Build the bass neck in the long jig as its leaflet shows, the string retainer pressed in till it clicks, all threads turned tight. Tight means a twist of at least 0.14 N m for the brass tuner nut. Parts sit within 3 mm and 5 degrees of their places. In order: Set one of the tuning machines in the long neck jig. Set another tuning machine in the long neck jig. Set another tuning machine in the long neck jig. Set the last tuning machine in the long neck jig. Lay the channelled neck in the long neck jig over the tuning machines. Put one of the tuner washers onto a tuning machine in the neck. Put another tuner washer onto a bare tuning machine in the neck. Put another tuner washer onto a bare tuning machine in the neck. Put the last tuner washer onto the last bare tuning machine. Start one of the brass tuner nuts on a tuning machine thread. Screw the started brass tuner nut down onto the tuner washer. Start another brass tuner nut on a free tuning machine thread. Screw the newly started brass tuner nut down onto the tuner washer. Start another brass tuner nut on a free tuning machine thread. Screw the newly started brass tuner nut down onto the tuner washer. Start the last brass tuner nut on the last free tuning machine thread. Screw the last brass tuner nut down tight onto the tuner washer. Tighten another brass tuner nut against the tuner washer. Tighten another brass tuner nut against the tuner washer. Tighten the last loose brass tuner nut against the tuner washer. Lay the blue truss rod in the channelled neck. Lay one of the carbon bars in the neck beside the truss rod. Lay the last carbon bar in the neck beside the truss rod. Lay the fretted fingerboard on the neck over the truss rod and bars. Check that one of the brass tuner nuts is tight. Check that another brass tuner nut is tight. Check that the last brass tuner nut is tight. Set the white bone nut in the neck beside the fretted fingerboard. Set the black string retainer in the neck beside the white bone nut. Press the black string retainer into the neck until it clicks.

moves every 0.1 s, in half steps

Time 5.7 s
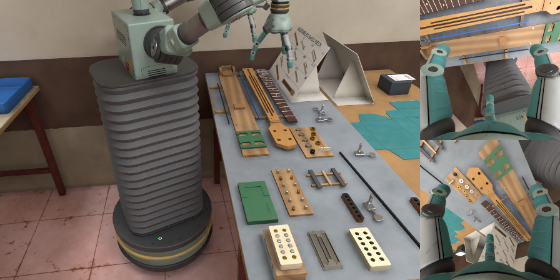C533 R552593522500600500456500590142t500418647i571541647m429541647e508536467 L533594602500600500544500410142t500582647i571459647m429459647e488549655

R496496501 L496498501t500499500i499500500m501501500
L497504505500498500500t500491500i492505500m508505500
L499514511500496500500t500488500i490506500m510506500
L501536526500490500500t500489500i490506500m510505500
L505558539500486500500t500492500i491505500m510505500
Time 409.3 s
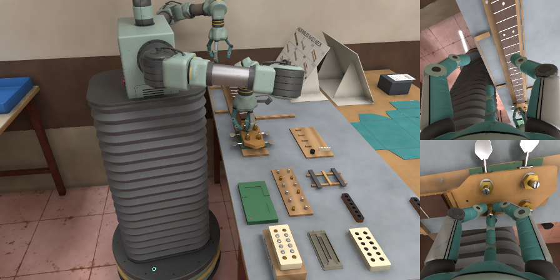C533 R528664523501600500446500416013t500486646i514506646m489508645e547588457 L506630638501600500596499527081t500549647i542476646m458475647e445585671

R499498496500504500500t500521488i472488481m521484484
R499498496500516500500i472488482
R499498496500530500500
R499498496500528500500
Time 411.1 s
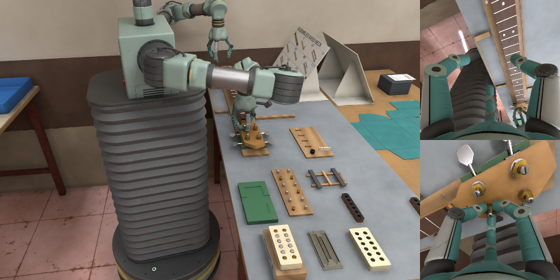C533 R528664523501600500422501437013t500485646i515504646m490509646e546592456 L506630638501600500596499527081t500549647i542476646m458475647e445585671

Rt502520489i469496483m514476486
Rt502520489
Rt502520489i469497483m513474485
R499500496t502520489i469498483m513473485
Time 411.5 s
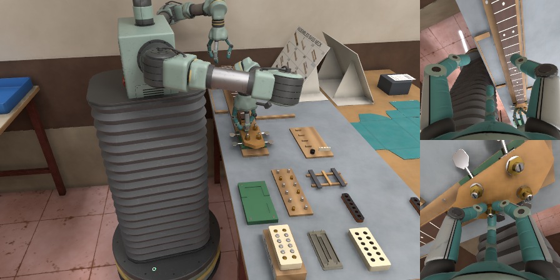C533 R528664523501600500417501445014t500485647i515504646m490511646e546593456 L506630638501600500596499527081t500549647i542476646m458475647e445585671

Rt502514493i478496489m511482490
Rt500505498i492499497m504494497
Rt500499500i501500500m499500500
Rt500498500i502501500m498501500
Rt500497500i502502500m497501500
R497500497t500496500i503503500m496501500
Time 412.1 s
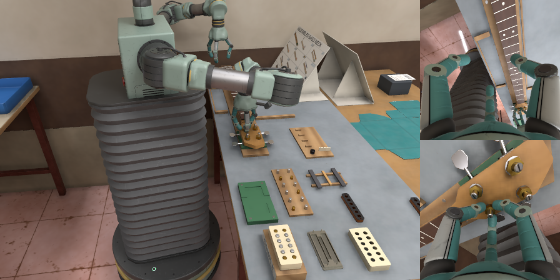C533 R528664522501600500416501446019t500483647i517504646m488513646e546593456 L506630638501600500596499527081t500549647i542476646m458475647e445585671

Rt500495500i504506500m493500500
Rt500495500i503507500m493499500
Rt500496500i502507500m494499500
Rt500497500i501506500m498499500
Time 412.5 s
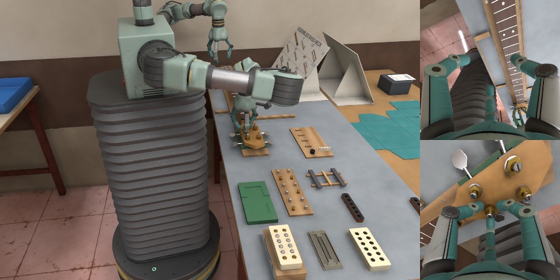C533 R528664522501600500416500446029t500478646i520511646m481512646e546593456 L506630638501600500596499527081t500549647i542476646m458475647e445585671

Ri501503500m499500500
R499496498t500506498i493495497m507496497
R499494498t500515494i483488491m517490491
Rt500522489i474484484m525485484
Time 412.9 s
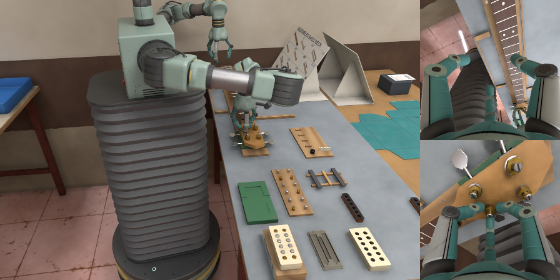C533 R528664522500600500416500446017t500483644i514509643m486508643e546593456 L506630638501600500596499527081t500549647i542476646m458475647e445585671

Rt500516492i480488488m520488488
Rt500506498i489494495m510494495
Rt500498501i497499499m502499499
Rt500495502i501501501m498501501
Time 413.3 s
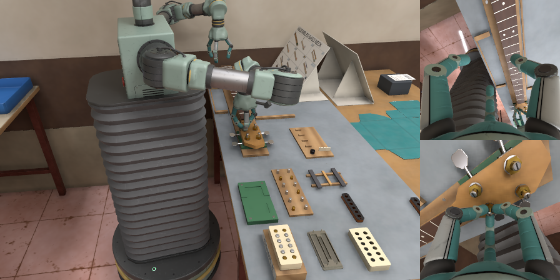C533 R528663522501600500416500446009t500488642i512507643m489506643e546592456 L506630638501600500596499527081t500549647i542476646m458475647e445585671

R500502497500496500500t500493503i504502502m496503502
R502496499500484500500t500493503i505503502m495503502
R502492499500468500500t500497502i504502502m497502502
R502488499500464500500t500499501m498501501
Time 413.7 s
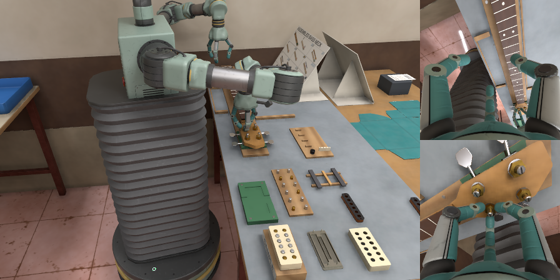C533 R528662523500600500422500437021t500481645i516509645m485509645e546591456 L506630638501600500596499527081t500549647i542476646m458475647e445585671

R500490497500468500500t500497501i503502502m496502502
R497494497500474500500t500497501
R497498497500476500500
R499498498502476499500
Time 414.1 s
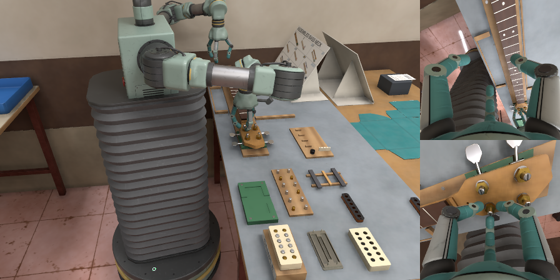C533 R528662522500600500434500425027t500479646i518511646m481511646e546589456 L506630638501600500596499527081t500549647i542476646m458475647e444585671

R500498497502476499500
R499502498500476500500
R497508497500476500500
R497512497500476500500
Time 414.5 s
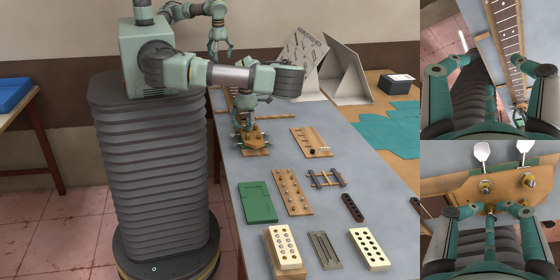C533 R528662522501600500444500417027t500479646i518511646m481511646e547588457 L506630638501600500596499527081t500549647i542476646m458475647e445585671

R497514497500478500500
R499508498500484500500
R499504498t500504500i497498500m503498500
Ri497497500m504498500
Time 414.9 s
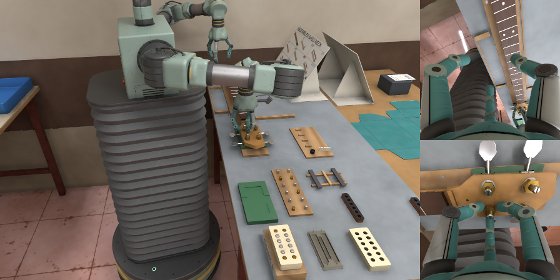C533 R528664522501600500453500412026t500479646i518511646m482511647e547588457 L506630638501600500596499527081t500549647i542476646m458475647e445585671

Rt500504500i497497500m500500501
Rt500504500i496497500m500500499
Rt500504500
Rt500501500i500499500m502498499
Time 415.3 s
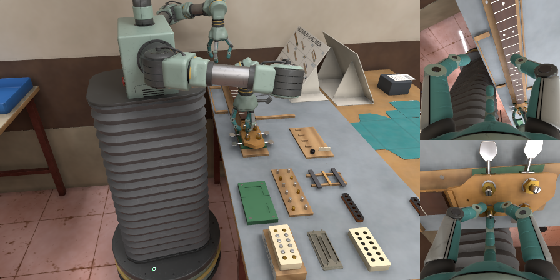C533 R528664523501600500453501412020t500484646i514508646m481511647e547588457 L506630638501600500596499527081t500549647i542476646m458475647e445585671

Rt500508496i489493494m514492494
Rt500516490i479487485m525485485
Rt500522486i472484478m532481477
Ri472485479
hold
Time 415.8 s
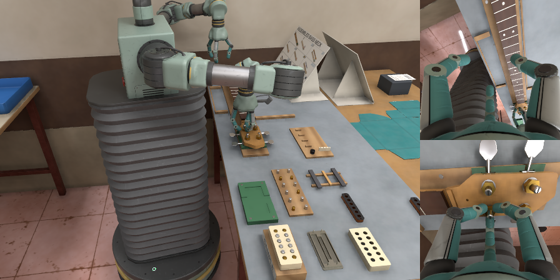C533 R528664522500600500453500412016t500486645i513507645m482510647e547588457 L506630638501600500596499527081t500549647i542476646m458475647e445585671

hold
R500500497500512497500
R500500497500524497500
R500500497500534497500
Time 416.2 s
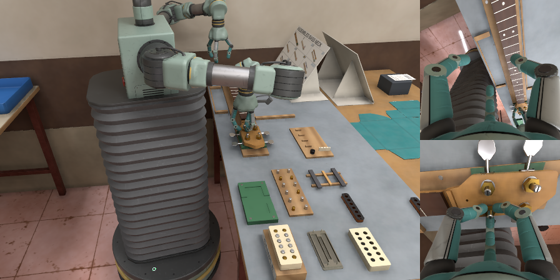C533 R528664522500600500451500413016t500486645i513507645m483510647e547589457 L506630638501600500596499527081t500549647i542476646m458475647e445585671

R500500497500534497500
R500500497500526497500t500520488i472487480m530479477
hold
Ri471489480m529477477
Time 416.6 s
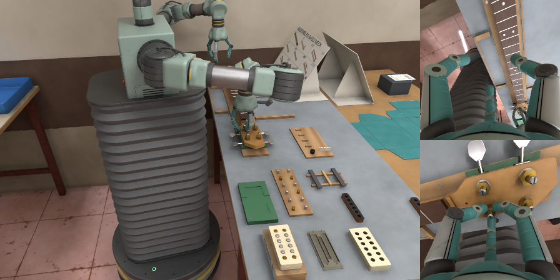C533 R528664523500600500438500422016t500486645i514505645m485513646e546590456 L506630638501600500596499527081t500549647i542476646m458475647e445585671

hold
hold
R502500496500518497500i470490480m528475477
R502500496499530498500
R502500496499532498500
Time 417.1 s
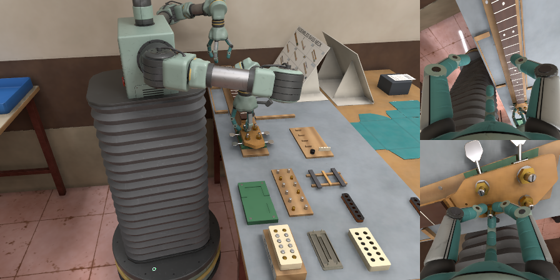C533 R528664523500600500432500426017t500486645i514504645m485514646e546591456 L506630638501600500596499527081t500549647i542476646m458475647e445585671

Ri469492480m526473477
hold
Ri468493480m525470477
hold
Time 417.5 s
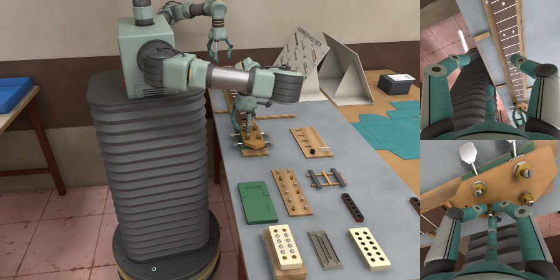C533 R528664523500600500427499432017t500486645i514504645m486515646e546592456 L506630638501600500596499527081t500549647i542476646m458475647e445585671

Ri468494480m524469476
R502502496500514497500
R502502496500530497500
R502502496500532497500t501521488i468495480m524468475
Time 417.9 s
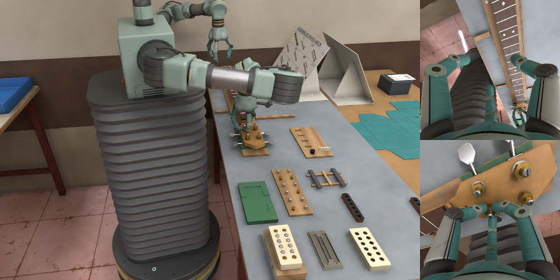C533 R528664522500600500425500433017t500485645i514505645m486515646e546592456 L506630638501600500596499527081t500549647i542476646m458475647e445585671

R502502496500524497500t501521488m523466475
hold
Rt501521488i468497481m521464475
hold
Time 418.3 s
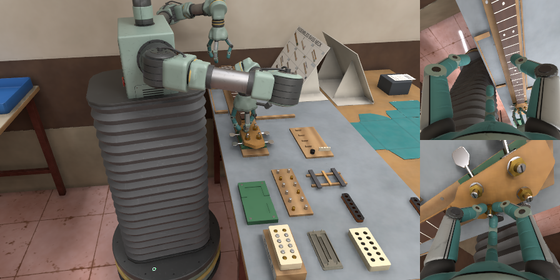C533 R528664522500600500419500442017t500485645i514505645m487516646e546593456 L506630638501600500596499527081t500549647i542476646m458475647e445585671

Rt501521488i468497481m521463474
Rt501512494i481498491m514477487
Rt500501499i498499499m501498499
Rt500499500i502500500m499501500
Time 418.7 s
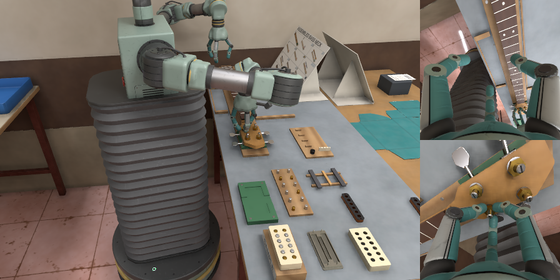C533 R528664522500600500419500442018t500485645i514506645m487516646e546593456 L506630638501600500596499527081t500549647i542476646m458475647e445585671

Rt500497500i502501500m498501500
Ri502501500m498501500
hold
R499500498t500498501i503500501m499500500
R499498498t500497501
R499496498
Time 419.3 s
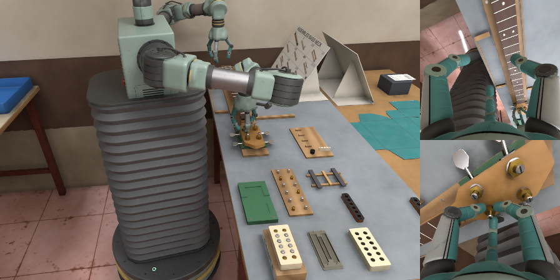C533 R528664522501600500418501443023t500482645i516506645m484517646e546593456 L506630638501600500596499527081t500549647i542476646m458475647e445585671

Ri503501501
Rt500498501
Rt500500501
Rt500501500
Ri499500500
R497492497
R500478497t500499500i500501500m499498500
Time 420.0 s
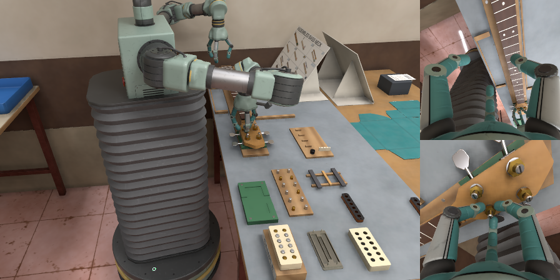C533 R528663522501600500418500443024t500481645i517507645m484517646e546593456 L506630638501600500596499527081t500549647i542476646m458475647e445585671

R507462499500514500500i501502500m499497500
R524448500501542502500t500498501i501503501m498496500
R540452502501570502500t500498501i501503501m498496500
R552476502501590502500
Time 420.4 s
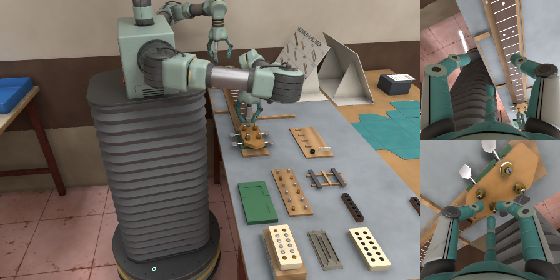C533 R531657523500600500408500460026t500479646i518510646m482513647e546590454 L506630638501600500596499527081t500549647i542476646m458475647e444585671

R549508502500586500500m499498500
R535530501500564500500t500499500
R518532500500536500500
R504520499502516499500
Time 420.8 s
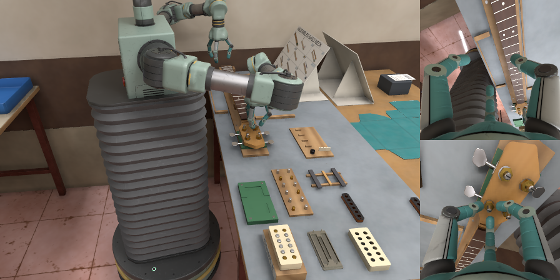C533 R538660523500600500400500501027t500478646i518510646m481511647e545595454 L506630638501600500596499527081t500549647i542476646m458475647e445585671

R500508497
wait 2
R499498498
hold
R499500498500498500500
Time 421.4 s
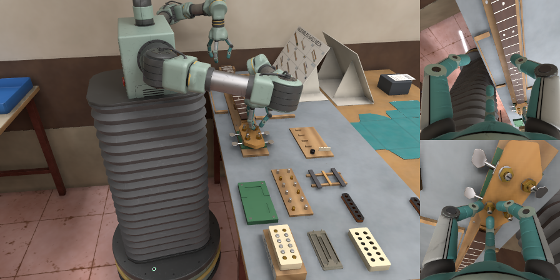C533 R539661523500600500400500503027t500478646i518510646m481511647e545596453 L506630638501600500596499527081t500549647i542476646m458475647e444585671

R499502498
R499508498
R499510498500498500500
R499514498
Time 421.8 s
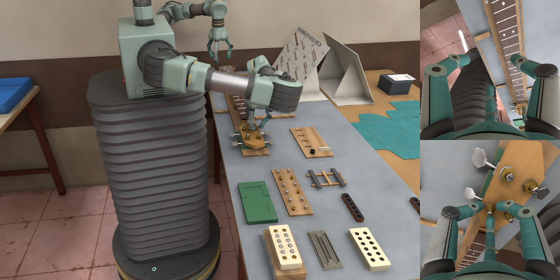C533 R539662523500600500400500502027t500478646i518510646m481511647e545596453 L506630638501600500596499527081t500549647i542476646m458475647e444585671

R499510498500498500500
hold
R499500498
Rt500503500i497499500m502498500
Rt500505500i496498500m504497500
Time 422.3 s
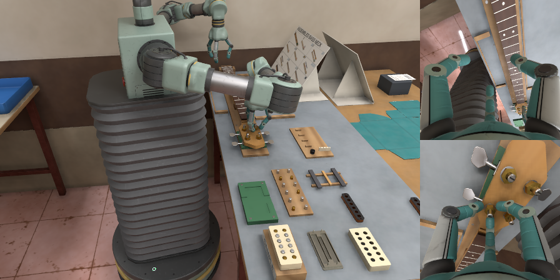C533 R539664524500600500400500502026t500479646i518510646m482511646e545597454 L506630638501600500596499527081t500549647i542476646m458475647e444585671

hold
Rt500505500i496498500m504497500
Rt500499500i496498500m504498500
R497500497t500505498i493496497m506496497
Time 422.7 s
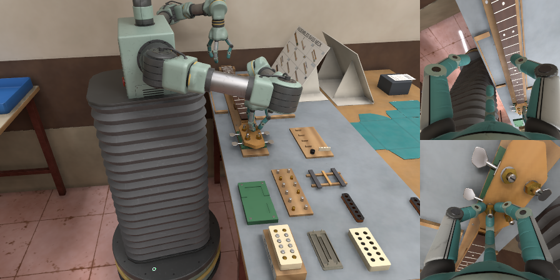C533 R539664523500600500400500502017t500483647i514509647m486508647e545597454 L506630638501600500596499527081t500549647i542476646m458475647e445585671

Rt500505497i493496496m506496496
Rt500508497i492495495m509496495
Rt500508497i491495495m509496495
Rt500508497i490494495m510495495
Rt500508496i489493494m511494494
Rt500509496i488493494m512493494
Rt500510496i487492493m513493493
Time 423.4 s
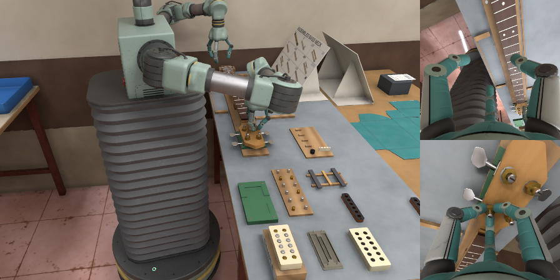C533 R539664523500600500400500502014t500485646i513508646m487507646e545597454 L506630638501600500596499527081t500549647i542476646m458475647e444585671

R499498498500510500500t500511495i486492492m514492492
R499498498500520500500t500512494i485491491m515492491
R499500498500530500500i484491491m516491491
R497498497500532500500t500513493i482490489m517490490
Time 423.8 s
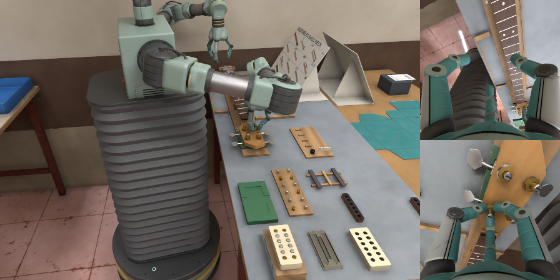C533 R539664524500600500401500513013t500485646i514507646m488508646e545598454 L506630638501600500596499527081t500549647i542476646m458475647e444585671

R497498497500524500500e500502500
Rt500515493i479491488m517488489
Rt500516492i478491487m518487488
Rt500516491i476491486m518486487
hold
R497498497500504500500t500518490i474491484m520485485
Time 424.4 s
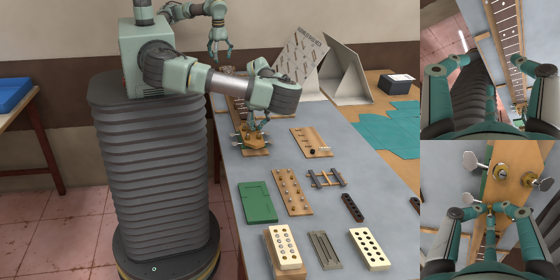C533 R539664524500600500402500521013t500486646i514506646m489509645e545598454 L506630638501600500596499527081t500549647i542476646m458475647e444585671

R497498497500516500500
R497498497500528500500t500519489i473490482m521483484
R497498497500528500500t500520488i471489481m522482483
hold
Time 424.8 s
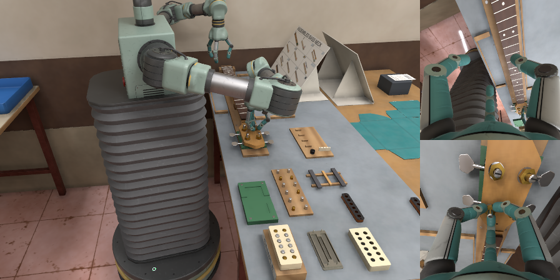C533 R539664524500600500405500531013t500486646i514506646m489509645e545599454 L506630638501600500596499527081t500549647i542476646m458475647e444585671

Rt500522487i469490479m522480481
Ri468490478m523479480
Rt500523486i467490477
hold
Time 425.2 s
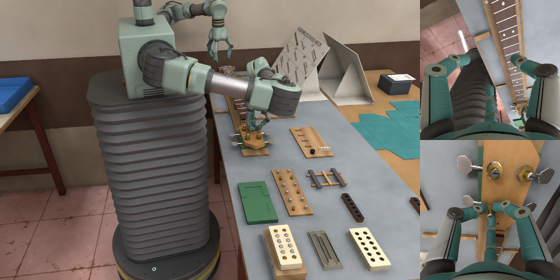C533 R539664524500600500406500534013t500486646i514506646m489509645e545600454 L506630638501600500596499527081t500549647i542476646m458475647e444585671

R497498497500512500500
R497498497501526502500t501523486m524478479
R497498497501530502500
R497498497500522500500t501523486i467491478m523478479
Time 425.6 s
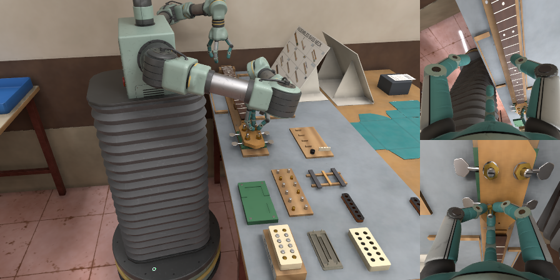C533 R539664524500600500410500543013t500486646i514506646m489509645e544601453 L506630638501600500596499527081t500549647i542476646m458475647e444585671

hold
hold
Rt501523486i466492478m523477479
hold
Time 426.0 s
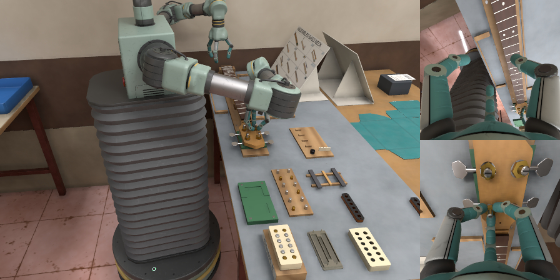C533 R539664524500600499412500547013t500486645i514506646m489509645e544601454 L506630638501600500596499527081t500549647i542476646m458475647e444585671

R497498497501508502500
R497498497501522502500
R497498497500530500500
R497498497500526500500t501523486i466492477m523477479
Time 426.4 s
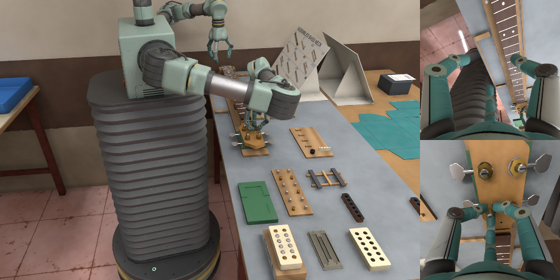C533 R539664524500600500416500554013t500486645i514506646m489509645e544602453 L506630638501600500596499527081t500549647i542476646m458475647e444585671

hold
hold
hold
Rt501518490i473491483m520484485
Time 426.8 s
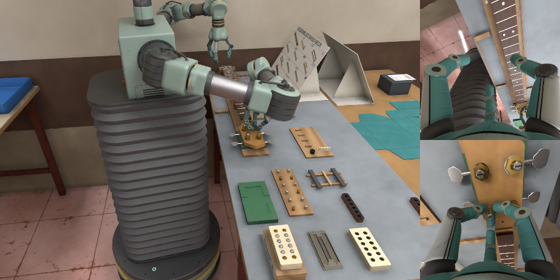C533 R539664524500600500419500558013t500486645i514506646m489509645e544602453 L506630638501600500596499527081t500549647i542476646m458475647e444585671

Rt500506497i490498496m506493496
Rt500499500i501500500m499500500
Rt500498500i502501500m498501500
Rt500497500i502502500m498501500
Rt500497500i503503500m497501500
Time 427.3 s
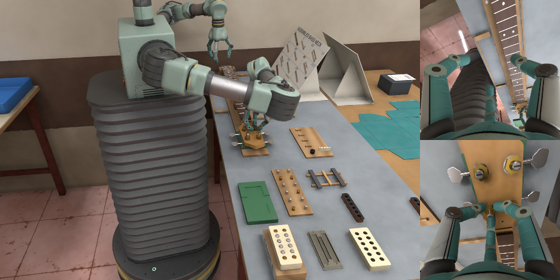C533 R539664523500600500419500559018t500483646i516507646m487510646e544602453 L506630638501600500596499527081t500549647i542476646m458475647e444585671

hold
Rt500498500m498501500
Rt500498500m498501500
Rm499501500
R499496498
hold
Rt500501500
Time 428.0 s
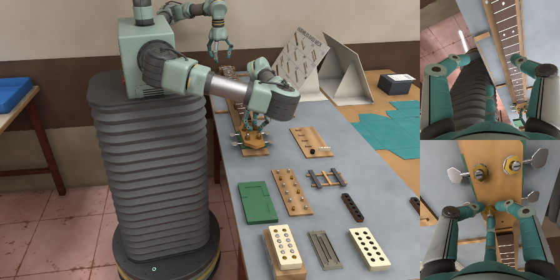C533 R539664523499600500419500559024t500480646i518509646m484512646e544602453 L506630638501600500596499527081t500549647i542476646m458475647e445585671

R499496498t500500501m499500500
Rt500499501i500501501m498500501
Rm497499501
R497494497t500499500i500501500
R499484496t500499500
R499472493502496499500t500499500
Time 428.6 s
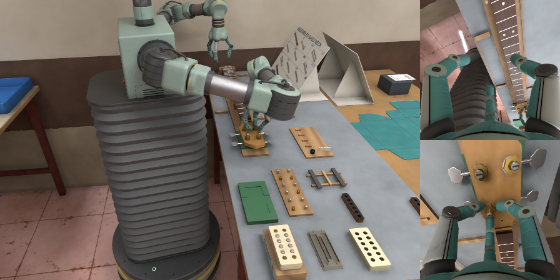C533 R539662523499600500419500559026t500479646i518510646m481511646e544602453 L506630638501600500596499527081t500549647i542476646m458475647e444585671

R502458475502476499500
R503454449502452499500
R506474425502430499500
R507500414500422497500
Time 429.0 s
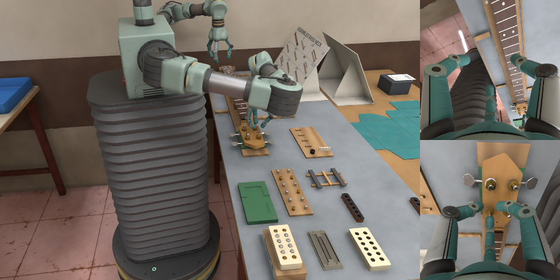C533 R539656517500600501408500540027t500478647i518510646m481511646e543595446 L506630638501600500596499527081t500549647i542476646m458475647e444585671

R505520427499432498500
R502524451499452498500
R500518476500476500500
hold
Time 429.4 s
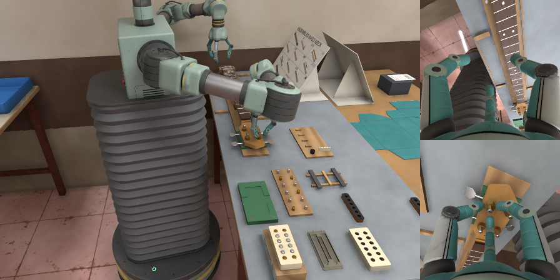C533 R540661507501600501400501508027t500478647i518510646m481511646e540594437 L506630638501600500596499527081t500549647i542476646m458475647e444585671

hold
R499498498500500500500
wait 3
R497500497498500501500
R497506497
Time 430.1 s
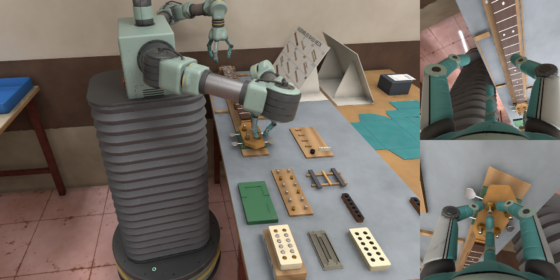C533 R540661507501600500400501508027t500478647i518510646m481511646e539594437 L506630638501600500596499527081t500549647i542476646m458475647e444585671

R497510497
R499514498500498500500
R499512498
R497508500
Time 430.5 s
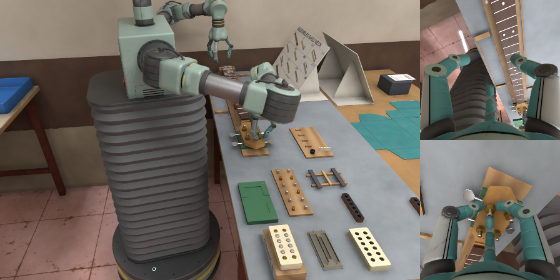C533 R540663507500600500400500507027t500478647i518510646m481511646e539595437 L506630638501600500596499527081t500549647i542476646m458475647e444585671

hold
R499500498
hold
Rt500505500i496498500m504498500
hold
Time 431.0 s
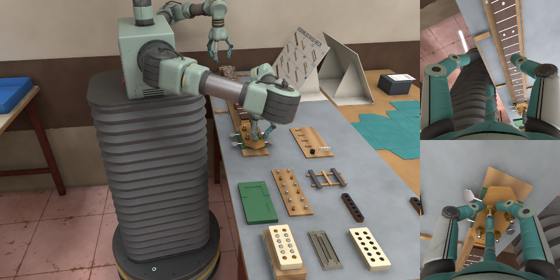C533 R540664507500600500400500507025t500479647i518510646m482510647e539596437 L506630638501600500596499527081t500549647i542476646m458475647e444585671

Rt500505500m504498500
Rt500505500i496498500m504498500
Rt500501500i499500500m501499500
Rt500509495i488493493m512493493
Rt500518489i478487484m523486484
